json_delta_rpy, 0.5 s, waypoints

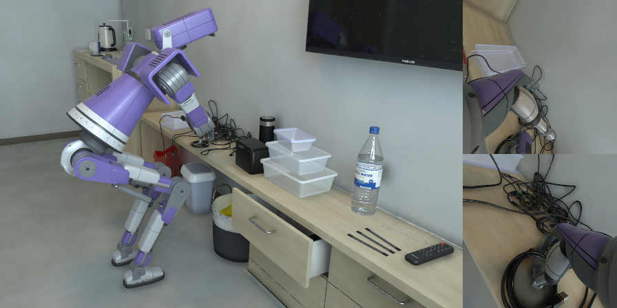R 495 264 476, 2 0 -100, 90 44 2, 13, tips 16 19 106, 19 52 107, 6 43 74, -10 40 66. L 439 399 775, 78 -59 -23, -48 -79 38, 96, tips 15 12 123, 21 -106 124, 4 -106 125, -13 -107 122. Camera -477 -1629 1145, 49 81 -32, 86 -51 2

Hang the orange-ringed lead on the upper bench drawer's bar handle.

{"right": {"position": {"x": -0.7, "y": -0.9, "z": -2.1}, "rotation": {"roll": -0.1, "pitch": 0.1, "yaw": 0.0}, "grip": 0.04, "thumb": {"thumb_x": 1.0, "thumb_y": 7.3, "thumb_z": -1.1}, "index": {"index_x": 1.6, "index_y": -6.8, "index_z": -3.5}, "middle": {"middle_x": 0.0, "middle_y": 0.0, "middle_z": -3.0}, "ring": {"ring_x": 0.0, "ring_y": 0.0, "ring_z": -3.0}}, "left": {"position": {"x": 0.0, "y": 0.0, "z": -0.4}}}
